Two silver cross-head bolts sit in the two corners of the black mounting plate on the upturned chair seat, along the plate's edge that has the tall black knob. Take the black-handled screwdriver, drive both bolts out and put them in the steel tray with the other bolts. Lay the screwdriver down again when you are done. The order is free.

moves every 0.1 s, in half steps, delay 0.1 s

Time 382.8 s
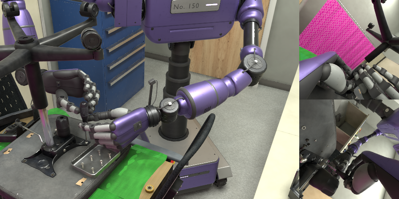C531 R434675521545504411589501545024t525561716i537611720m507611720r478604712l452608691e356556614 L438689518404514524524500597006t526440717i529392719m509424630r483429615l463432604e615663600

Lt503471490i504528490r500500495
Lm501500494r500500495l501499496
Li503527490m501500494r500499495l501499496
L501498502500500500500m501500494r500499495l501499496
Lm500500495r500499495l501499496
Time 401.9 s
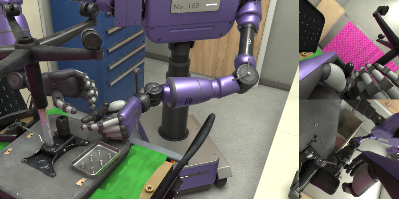C531 R433674523555500417583500555046t526546717i537618719m507618719r478619712l452622691e354561614 L438691519403514480479500598000t526433715i529395719m512422610r484425598l461427589e612680611

Li503518493m500499500r499500500l501500500
Lt501490496i501508497m500499495r499499496l500498496
Lt500497499i500502500
Lt500504501i499496502m500499495r500499496l500498497
Lt499511503i498490504m500499496r500499496l499498497
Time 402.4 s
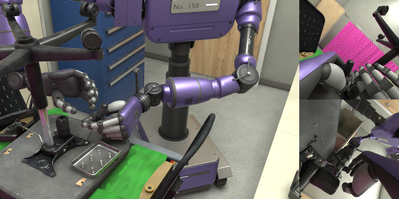C531 R433674523555500417583500555046t526546717i537618719m507618719r478619712l452622691e354561614 L438691519403514480479500598000t527424713i530402716m512421608r483425597l460426588e612680611

Lt499512503i498490503m500499500r500499499l500501500
Lt500501500i499500500m500502506r500501505l501503504
Lt502484495i502516494m500502508r500502507l502503506
Lt503475491i504524490m500502505r500501504l501501503
Lt502480493i503517493m500500501r500499499
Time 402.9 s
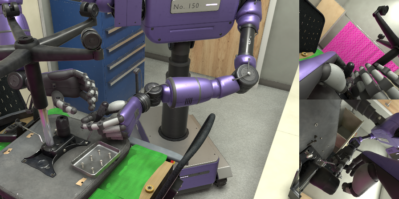C531 R433674523555500417583500555046t526546717i537618719m507618719r478619712l452622691e354561614 L438691519403514480479500598000t528425713i530403716m512422612r483426600l461428591e612680611

Lt501490497i502509497m500499495r500499496l500498496
Lt500497499i500502500r500499496
Lt499505501i499496502m500499495r500499496l500498497
Lt499511503i498491503m500499496r500499496l499498497
Lt499512503i498490503m500499500r500499500l501500500
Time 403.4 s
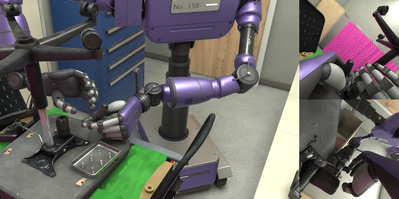C531 R433674523555500417583500555046t526546717i537618719m507618719r478619712l452622691e354561614 L438691519403514480479500598000t527426713i530400717m512421607r483424596l460426587e612680611

Lt500501500i499500500m500502507r500502505l502503505
Lt501484495i502517494m500502509r500502507l502503506
Lt503475491i504526490m500501505r500501504l501502503
Lt502480493i503519493m500499500r500499499l500499500
Lt501488496i502510496m500499495r500499496l500498497
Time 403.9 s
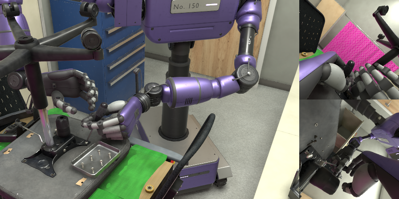C531 R433674523555500417583500555046t526546717i537618719m507618719r478619712l452622691e354561614 L438691519403514480479500598000t528424713i530404716m512422613r484426601l461428591e612680611

Lt500495498i500503499r499499496l500498497
Lt500503500i499497501m500499495r499499496l500498497
Lt499510502i498491503m500499495r499499496l499498497
Lt499511503i498489504m499499498r500498498l500500499
Lm499501504r500501503l501502503
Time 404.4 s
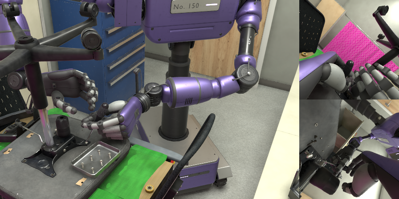C531 R433674523555500417583500555046t526546717i537618719m507618719r478619712l452622691e354561614 L438691519403514480479500598000t527430714i529397718m512420605r483424594l460425586e612680611

Lt500497500i500502499m500502509r501502507l502504506
Lt502484495i503516494m500502509r500503507l502503506
Lt503474491i504525490m500501504r500501503l501501502
Lm500500499r500499499l500499499
Lt501488496i501510496m500499495r500499496l500498496
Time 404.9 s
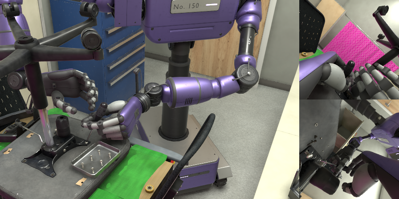C531 R433674523555500417583500555046t526546717i537618719m507618719r478619712l452622691e354561614 L438691519403514480479500598000t528424712i530403716m511422614r483426602l461428592e612680611

Lt500496498i500504499m500499495r500499496
Lt500503501i499497502m500499495r499499496l500498497
Lt499510503i498491504m500499495r499499496l499498497
Lt499512503i498489503m500499498r500498498l500499499
Lt500504501i500497501m500501505r500501504l501502503
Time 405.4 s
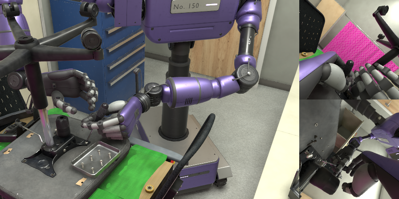C531 R433674523555500417583500555046t526546717i537618719m507618719r478619712l452622691e354561614 L438691519403514480479500598000t527429714i529397719m512420606r483424595l460425587e612680611

Lt501487496i502512495m500502508r500502506l502503506
Lt503474491i504524490m500501506r500502504l501502504
Li503520492m500500501r500499500l501500500
Lt501489496i501510497m500499496r500499496l500498497
Lt500496498i500504499m500499495r500499496l500498497
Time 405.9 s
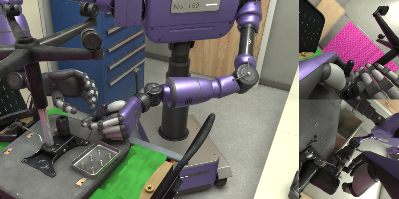C531 R433674523555500417583500555046t526546717i537618719m507618719r478619712l452622691e354561614 L438691519403514480479500598000t528423713i530403716m512422612r483425600l461428591e612680611

Lt500503501i499498502m500499495r500499496l499498497
Lt499510502i498491503m500499495r500499496l499498497
Lt499512503i498489504m500499499r500498499l500500499
Lt500504501i499497501m500501506r500501504l502503504
Lt502487496i502512495m500502509r500502507l502504506
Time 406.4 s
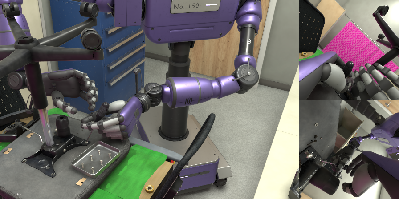C531 R433674523555500417583500555046t526546717i537618719m507618719r478619712l452622691e354561614 L438691519403514480479500598001t526434715i528393720m512420606r484423595l460425587e612680611

Lt503475491i504525490m500502506r500502504l501502504
Li503519492m500500501r499500500l501500500
Lt501488496i502510496m500499496r499499496l500498497
Lt500496499i500503500m500499495r499499496l500498496
Lt499503501i499497502m500499495r500499496
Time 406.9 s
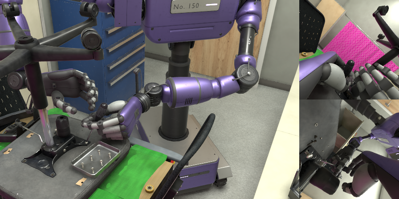C531 R433674523555500417583500555046t526546717i537618719m507618719r478619712l452622691e354561614 L438691519403514480479500598000t528423713i530403716m512421611r483425598l461427589e612680611

Lt499510502i498491503m500499495r500499496l499498497
Lt499512503i498490503m500499499r500498499l500499499
Lt500504501i499497501m500501505r500501504l501502504
Lt501487497i502512496m499502508r500502507l502503506
Lt503475491i504524490r500502504l502502504
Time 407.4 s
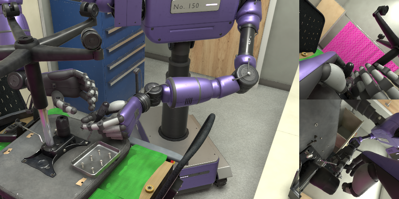C531 R433674523555500417583500555046t526546717i537618719m507618719r478619712l452622691e354561614 L438691519403514480479500598000t527433715i528394719m512421609r483425597l460427589e612680611

Lt502478492i503519492m500500501r500500501l501500500
Lt501488495i501510496m500499496r500499496l500498497
Lt500496498i500504499m500499495r500499496l500499496
R497496506t500496500i500504500m500504500r500504500l500504500 Lt500503501i500497502m500499495r500499496l499498497
R491492516 Lt499510503i498491504m500499495r500499496l499498497
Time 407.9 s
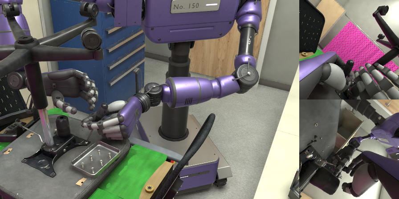C531 R433674523555500417583500555046t526546717i537618719m507618719r478619712l452623691e354561614 L438691519403514480479500598000t527424712i530402716m511421609r483425597l461427588e612680611

R485488526i500503500 L498498501t499512504i498489504m500499499r500498499l500499499
R484488529 L496498500500502500500t500501500i499500500m500502506r500501504l502502504e494506506
R487490523 L490498498500506500500t502484495i503516494m500502508r500502506l502503506e492508506
L487500498500508500500t503475491i504524490m500501505r500502504l501502504e489506506
L487502498500508500500i503517493m500499500r499500500l501500500
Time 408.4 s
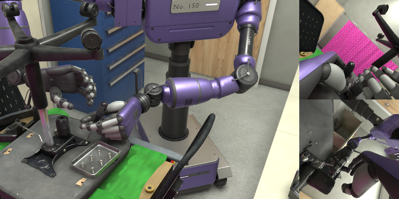C531 R429672528555501416584500555054t526542717i537622719m507622719r478623713l452626691e356557615 L436690519402514483483500598000t528425713i530403716m511422612r484425600l461428591e610681611

L486502499500508500500t501491497i501508497m500499495r500499496l500498496
L486500499500508500500t500498499i500502500r500499496e491480487
L486500499500508500500t499505501i498496502m500499495r500499496l499498497
R499498503 L487500500499506498500t499512503i498490504m500499496r499499496l499498497
L488500502501506497500t499512503i498489503m500500501r500499500l500500501
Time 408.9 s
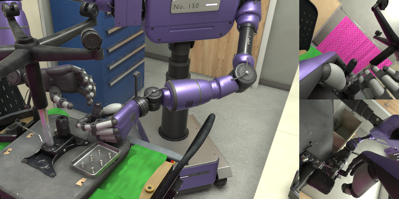C531 R429672528555500417583500555054t526542717i537622719m507622719r478623713l452626691e356557615 L432691518401513491491500600000t527426713i529400718m512420606r483424595l460425587e608678610

L488498502501504497500t500499500i500501499m500502507r500502506l502503505
L491500500499504498500t502483494i503517493m500502509r500502507l502504506e491484491
L495498503t503474491i504524490m500501504r500501503l501502503e495486491
Lt502481493i503517493r500499499l501499499
L501498502502500499500t501491497i501508498m500499495r500499496l500498496
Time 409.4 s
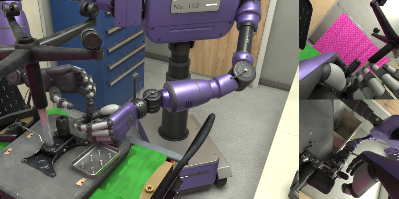C531 R429672528555500417583500555054t526542717i537622719m507622719r478623713l452626691e356557615 L429692519401514495495501600000t528423712i530403715m512422613r483426600l461428591e607675608

Lt500498499i500502500r500499496
Lt500505501i499496502m500499495r499499496l499499497
Lt499512503i498490504m500499495r499499496l499498497
L499496503t499512504i498489504m500500501r500499500l501500501
Lt499508502m500501506r500501505l502502505
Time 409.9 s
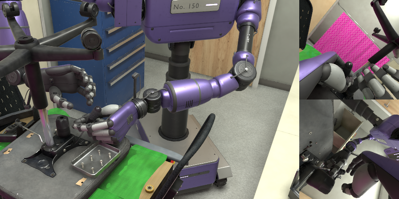C531 R429672528555500417583500555054t526542717i537622719m507622719r478623713l452626691e356557615 L429692519401514495495500600000t527431715i529395719m512420605r483424594l459425586e607674607

Lt500495499i500506498m500502510r500503509l502504507
Lt502482494i502519493m500501508l501502506
Lt503473491i504527490m500500502r500500501l500500501
Li503518493m500499498r500498497l500499498
Lt502488496i502510496m500499495r500499496l500498496
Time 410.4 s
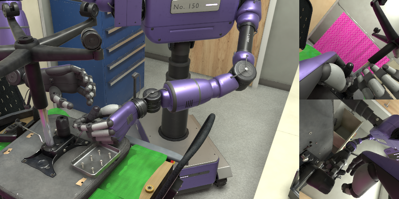C531 R429672528555500417583500555054t526542717i537622719m507622719r478623713l452626691e356557615 L429692519401514495495500600000t527424713i530404716m512422615r483426602l461428593e607674607

Lt500496499i500503499m500499495r500499496l500498496
Lt500503500i499496501m500499495r500499496l500498497
Lt499510502i498490503m500499495r500499496l500498497
Lt499512503i498489504m500500498r500498498l500500499
Lt500502501i500498501m499502505r500501504l501502503
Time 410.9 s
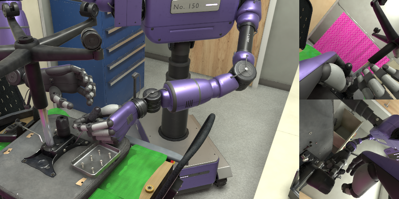C531 R429672528555500417583500555054t526542717i537622719m507622719r478623713l452626691e356557615 L429692519401514495495500600000t527430714i529396718m512420607r483425596l460425587e607674607

Lt501486496i502514495m499502508r500502506l501503505
Lt503474491i504525490m500501505r500501504l501502503
Li503519492m500499500r500499500l501500500
Lt501489496i501509497m500499495r500499496l500498497
Lt501497498i500503499r499499496l500498497
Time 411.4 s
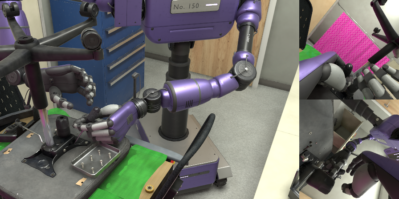C531 R429672528555500417583500555054t526542717i537622719m507622719r478623713l452626691e356557615 L429692519401514495495500600000t527423713i530403716m511422612r484425600l461428590e607674607

Lt500504501i499497502m500499495r499499496l500498497
Lt499511503i498491504m500499496r499499496l500498497
Lt499511503i498489503m500499500r500499499l500500499
Lt500501500i499499500m500502506r500501504l501503504
Lt502485495i502514494m500502508r501502507l502503506
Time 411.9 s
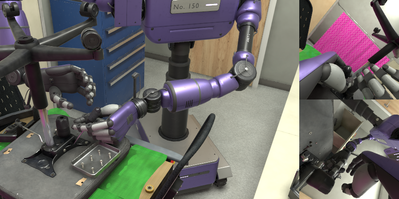C531 R429672528555500417583500555054t526542717i537622719m507622719r478623713l452626691e356557615 L429692519401514495495500600001t526434715i528393720m511420606r483424595l460425586e607674607

Lt503475491i504524491m500501505r500501504l501502504
Lt502479493i503518493m500499500r500499500l501500500
Lt501489496i502509497m500499496r500499496l500498497
Lt500497499i500503499m500499495r500499496l500498496
Lt499504501i499497502m500499495r500499496
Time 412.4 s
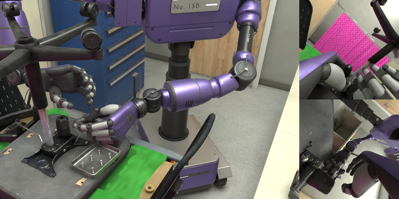C531 R429672528555500417583500555054t526542717i537622719m507622719r478623713l452626691e356557615 L429692519401514495495500600000t528423713i531403716m511421610r484425598l461427589e607674607

Lt499511503i498491504m500499496r499499496l499498497
Lt499512503i498489503m500499500r499499499l500499500
Lt500502500i500499500m500502506r500502504l501502504
Lt501485495i502514494m500502508r500502507l502503506
Lt503474491i504524491m500502505r500501504l501502504
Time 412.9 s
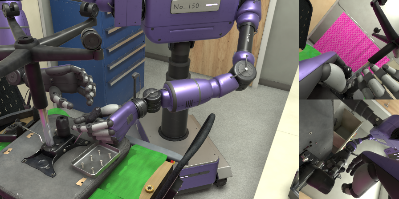C531 R429672528555500417583500555054t526542717i537622719m507622719r478623713l452626691e356557615 L429692519401514495495500600000t527433715i529395719m512421609r483425598l461427589e607674607

Lt502479493i503518493m500500501r500499500l501500500
Lt501489496i501509497m500499496r500499496l500498496
Lt500497499i500503500m500499495r500499496
Lt499504501i498497502m500499495r500499496l499498497
Lt499511503i498491503m500499496r500499496l499498497
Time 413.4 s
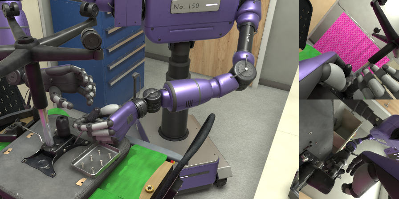C531 R429672528555500417583500555054t526542717i537622719m507622719r478623713l452626691e356557615 L429692519401514495495500600000t527424713i530402717m512421608r483424597l461426588e607674607

Lt499512503i498489503m500499500r500499499l500501500
Lt500501500i499498500m500502506r500502505l502503504
Lt502485495i502514495m500502508r500502507l502503506
Lt503474491i504524490m500501505r500501504l501501504
Li503518493m500499500r500499500l500499500
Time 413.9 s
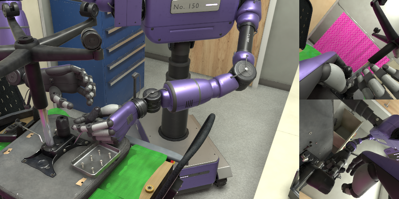C531 R429672528555500417583500555054t526542717i537622719m507622719r478623713l452626691e356557615 L429692519401514495495500600000t528425713i530402716m512422612r484426600l461428591e607674607

Lt501487496i502511496m500499496r500499496l500499497
Lt500495498i500505499m500499495l500498497
Lt499502500i499499501m500499495r499499496l500498497
Lt499509502i498493503m500499496r499499496l500498497
Lt499513503i498489503m500499498r499498498
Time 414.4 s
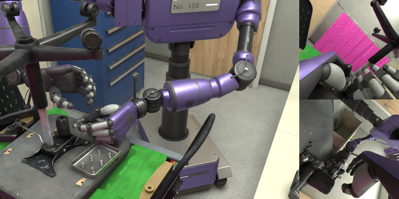C531 R429672528555500417583500555054t526542717i537622719m507622719r478623713l452626691e356557615 L429692519401514495495500600000t527425713i530401717m512420607r483424596l460425587e607674607

Lt500507502i499494502m500502505r500501503l501502503
Lt501491498i501510497m500503508r500502507l502504506
Lt503476492i504523491r500502505l501503505
Lt503476492i504521491m500500501r500500501l501500501
Lt501486495i502511495m500498497r500499497l500498498
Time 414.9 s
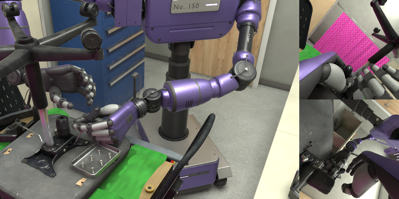C531 R429672528555500417583500555054t526542717i537622719m507622719r478623713l452626691e356557615 L429692519401514495495500600000t528424713i530404716m512423613r483426600l461428591e607674607

Lt500494498i500505499m500499495r500499496l500498496
Lt499502500i499499501m500499495r500499496l499498497
Lt499509502i498493503m500499495r500499496l499498497
Lt499512503i498489504m500499498r500498498l500499499
Lt499506502i498494502m499501505r500501503l502502503
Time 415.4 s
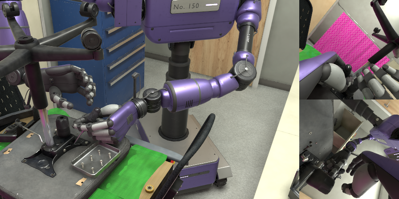C531 R429672528555500417583500555054t526542717i537622719m507622719r478623713l452626691e356557615 L429692519401514495495500600000t527429714i529398718m512420605r483424595l459425587e607674607

Lt501490497i501509496m499502509r500502506l502504506
Lt503476492i504523491m500502507l501503504
Lt503477492i504521492m500500501r500500501l500500501
Lt501487495i502512496m500499496r500499497l500498497
Lt500495498i500505498m500499495r500499496l500498496
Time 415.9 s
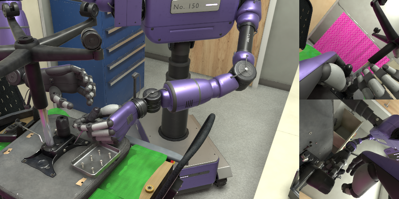C531 R429672528555500417583500555054t526542717i537622719m507622719r478623713l452626691e356557615 L429692519401514495495500600000t528423713i531403716m511422612r483425600l461428591e607674607

Lt499502500i499499501m500499495r499499496l500498497
Lt499509502i498493503m500499495r499499496l500498497
Lt499512503i498489504m500499498r499498498l500499499
Lt500506502i499494502m500501505r500501503l501502503
Lt501490497i502509496m500502509r501502506l502503506
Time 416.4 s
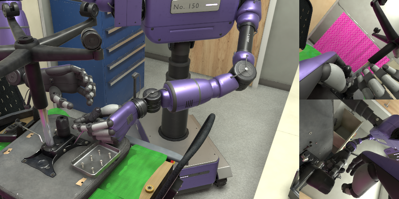C531 R429672528555500417583500555054t526542717i537622719m507622719r478623713l452626691e356557615 L429692519401514495495500600000t527433715i528394720m511420605r483423595l460425586e607674607

Lt502476492i504523491m500502507
Lt502477492i503521492m500500501r500500501l501500501
Lt501487495i501511496m500499496r499499497l500499497
Lt500494498i500505499m500499495r499499496
Lt499502500i499499501m500499495r500499496l499499497
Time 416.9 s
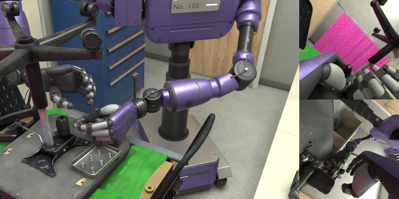C531 R429672528555500417583500555054t526542717i537622719m507622719r478623713l452626691e356557615 L429692519401514495495500600000t528423713i530403716m511421610r483425598l461427589e607674607

Lt499509502i498493503m500499495r500499496l499498497
Lt499512503i498489503m500499498r500498498
Lt500506502i499494502m500501505r500501503l502501503
Lt502490497i502509496m500502509r500502507l502503506
Lt503476492i504522491m500502507r500502505l502503505
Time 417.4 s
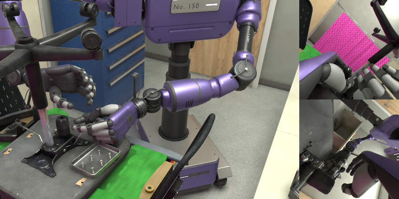C531 R429672528555500417583500555054t526542717i537622719m507622719r478623713l452626691e356557615 L429692519401514495495500600000t526434715i528394720m512421608r483425597l460426588e607674607

Lt502477492i503521492m500500501r500500501l501501501
Lt501487495i502511496m500499496r500498497l500499497
Lt500494498i500505499m500499495r500499496
Lt499502500i499499501m500499495r499499496l500498497
Lt499509502i498493503m500499495r499499496l500498497
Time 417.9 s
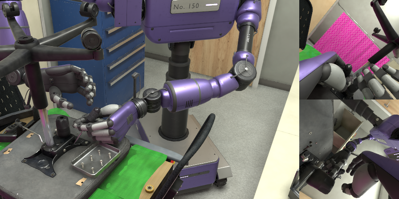C531 R429672528555500417583500555054t526542717i537622719m507622719r478623713l452626691e356557615 L429692519401514495495500600000t528424713i530402716m512421609r484425597l461427589e607674607

Lt499512503i498489504m500499498r499498497
Lt500503501i499497501m500501505r500501503l501502503
Lt502487496i502512495m500502508r501502506l501503505
Lt503475491i504524490m500501506r501502505l501502504
Lt502478493i503518493m500500501r500500501l500500501
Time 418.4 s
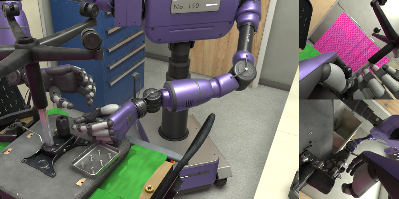C531 R429672528555500417583500555054t526542717i537622719m507622719r478623713l452626691e356557615 L429692519401514495495500600000t528427713i530403716m512422611r484425599l461428590e607674607

Lt501488496i502509497m500499496r499499496l500498497
Lt500495498i500503499m500499495
Lt499503500i499497501m500499495r500499496l500498497
Lt499510502i498491503m500499496r500499496l500498497
Lt499511503i498489504m500499499r500498499l500500499
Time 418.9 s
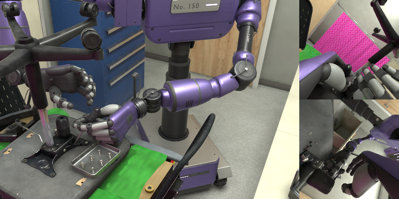C531 R429672528555500417583500555054t526542717i537622719m507622719r478623713l452626691e356557615 L429692519401514495495500600000t527426713i530401717m512420606r483424596l460426587e607674607

Lt500503501i499497501m500501506r500501504l501502504
Lt501487496i501515495m499502508r500502507l502503506
Lt503475491i504526490r500502504l502502504
Li503520492m500500501l501500500
Lt501488496i502510496m500499496r500499496l500498497
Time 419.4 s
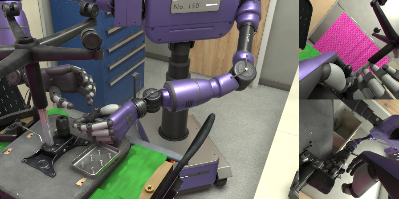C531 R429672528555500417583500555054t526542717i537622719m507622719r478623713l452626691e356557615 L429692519401514495495500600000t528424713i530404716m511422612r483426600l461428591e607674607

L501496502t500495498i500503499m500499495l499499497
Lt499502501i499496502m500499495r500499496l499499497
Lt499509502i498491503m500499496r499499496l499498497
Lt499511503i498489504m500499499r499498499l500499499
Lt500503501i500497501m500502505r500501504l502502504
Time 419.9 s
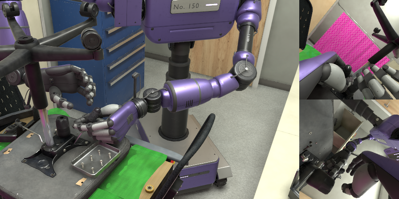C531 R429672528555500417583500555054t526542717i537622719m507622719r478623713l452626691e356557615 L430691518401514495495500600000t527430714i529397718m511420605r483424594l459425586e607674607

Lt501487496i502513495m500502508r500502506l502503506
Lt503475491i504524490m500502506l502502504
Li503519492m500500501r500499500l501500500
Lt502487495i502510496m500499496r500498497l500498497
Lt500495498i500504499m500499495r500499496l500499497
